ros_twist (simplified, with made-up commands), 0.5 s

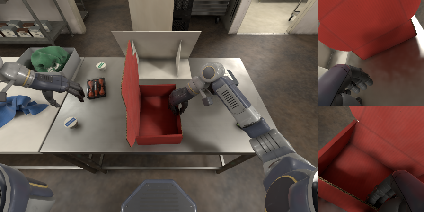R 447 -84 60, -9 -7 -99, 2 100 -7, 1, tips 15 36 125, 21 52 125, 4 53 126, -13 53 122, -27 54 109. L 438 359 154, 0 -1 -100, -35 94 -1, 75, tips 15 -2 124, 21 -92 125, 4 -92 125, -13 -92 121, -27 -90 109. Base. Head 0 55. Camera 106 1 604, 57 0 -82, 0 -100 0

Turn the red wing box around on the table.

right_twist: {linear: {x: -0.050, y: 0.021, z: 0.000}, angular: {x: 0.01, y: 0.00, z: -0.65}}
right_gripper: {position: 0.000}
right_thumb: {thumb_x: 0.003, thumb_y: 0.029, thumb_z: -0.010}
right_index: {index_x: -0.002, index_y: -0.017, index_z: -0.007}
right_middle: {middle_x: 0.000, middle_y: -0.001, middle_z: -0.001}
right_ring: {ring_x: 0.001, ring_y: -0.003, ring_z: -0.002}
right_little: {little_x: 0.000, little_y: -0.003, little_z: 0.000}
left_twist: {linear: {x: 0.000, y: 0.000, z: 0.000}, angular: {x: 0.00, y: 0.00, z: 0.00}}
left_gripper: {position: 0.075}
left_thumb: {thumb_x: 0.000, thumb_y: 0.000, thumb_z: 0.000}
left_index: {index_x: 0.000, index_y: 0.000, index_z: 0.000}
left_middle: {middle_x: 0.000, middle_y: 0.000, middle_z: 0.000}
left_ring: {ring_x: 0.000, ring_y: 0.000, ring_z: 0.000}
left_little: {little_x: 0.000, little_y: 0.000, little_z: 0.000}
cmd_vel: {linear: {x: 0.000, y: 0.000}, angular: {z: 0.000}}
head: {pan: 0.00, tilt: 0.00}
